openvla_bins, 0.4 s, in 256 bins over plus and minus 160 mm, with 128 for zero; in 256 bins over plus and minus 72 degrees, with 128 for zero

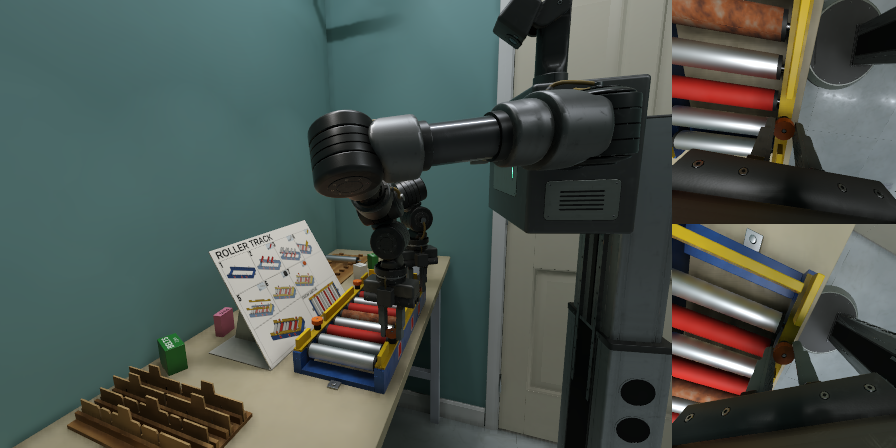R 237 187 987, 5 98 18, 98 -9 18, 26. L 123 237 739, 5 98 18, 87 4 -48, 25. Base. Camera 452, -5 -98 -18

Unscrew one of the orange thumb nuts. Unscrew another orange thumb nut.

128 128 128 123 42 112 1 128 128 128 123 39 111 0 128 128 128
